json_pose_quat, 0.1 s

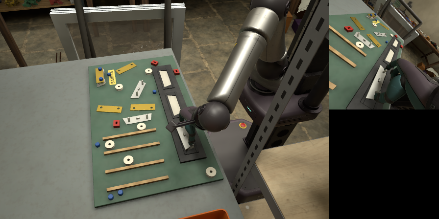R 466 199 59, 0 0 -100, 6 -100 0, 48, tips 15 5 124, 15 90 126, 6 45 63, -10 43 56, -22 42 51. Base. Camera 655 669 737, -15 -65 -75, -97 23 1
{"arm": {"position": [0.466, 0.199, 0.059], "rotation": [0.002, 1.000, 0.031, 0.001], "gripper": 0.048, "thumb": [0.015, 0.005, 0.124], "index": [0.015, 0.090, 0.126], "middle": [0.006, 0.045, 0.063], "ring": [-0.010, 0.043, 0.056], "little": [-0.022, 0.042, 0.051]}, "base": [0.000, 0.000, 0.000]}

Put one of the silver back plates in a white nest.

{"arm": {"position": [0.457, 0.197, 0.059], "rotation": [0.002, 1.000, 0.003, -0.002], "gripper": 0.033, "thumb": [0.015, 0.014, 0.124], "index": [0.015, 0.081, 0.125]}}
